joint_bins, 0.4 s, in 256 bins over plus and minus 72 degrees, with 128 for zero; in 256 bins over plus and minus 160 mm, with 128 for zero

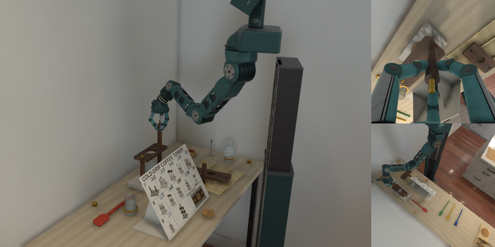R joints 47 35 77 24 -81 143, 476 -359 280, -1 1 -100, -99 13 1, 17, tips 0 -18 150, 13 8 150, -14 8 151. Torso joints 811. Base. Camera 82 1689 1094, 12 -93 -35, -99 -14 3

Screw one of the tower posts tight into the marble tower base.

128 128 129 128 129 129 33 128 107 139 153 142 146 104 142 146 128 128 128 128
